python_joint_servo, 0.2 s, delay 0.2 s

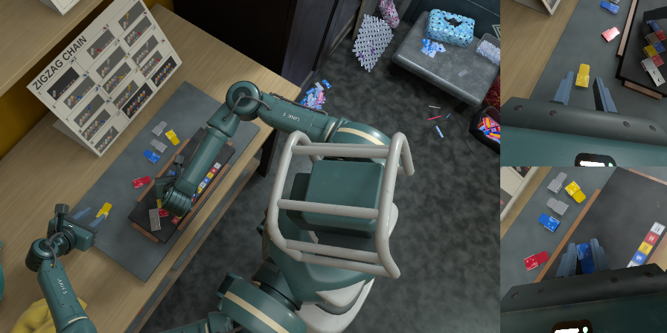R joints 87 -3 -108 88 -119 103 140, 458 -3 53, 45 -47 -76, -72 -69 0, 25. L joints 80 51 -96 71 -46 57 -78, 563 227 65, 13 -69 -71, -98 -18 0, 35. Torso joints 355. Base. Camera 92 279 1229, 16 -34 -93, -83 -56 6
right.servo_j([1.511, -0.059, -1.890, 1.542, -2.083, 1.799, 2.446])
right.gripper.move(0.025)
left.servo_j([1.399, 0.883, -1.679, 1.240, -0.802, 1.000, -1.368])
left.gripper.move(0.035)
torso.move(0.355)
base.move(0.000, 0.000, 0.000)

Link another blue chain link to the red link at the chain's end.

right.servo_j([1.501, -0.098, -1.883, 1.546, -2.075, 1.823, 2.474])
right.gripper.move(0.023)
